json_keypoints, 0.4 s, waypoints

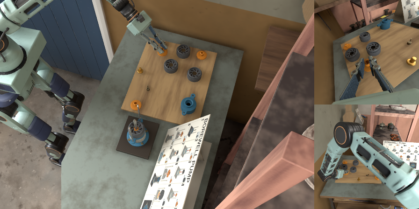R 572 330 860, 76 -31 -57, -38 -92 -1, 18. Base. Camera 799 -537 2054, -13 43 -89, 97 25 -2
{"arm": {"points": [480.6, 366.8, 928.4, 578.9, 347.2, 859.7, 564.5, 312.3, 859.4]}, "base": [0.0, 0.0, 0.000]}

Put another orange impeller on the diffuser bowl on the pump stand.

{"arm": {"points": [503.9, 292.0, 1031.3, 585.8, 235.0, 962.8, 563.4, 212.1, 962.6]}}
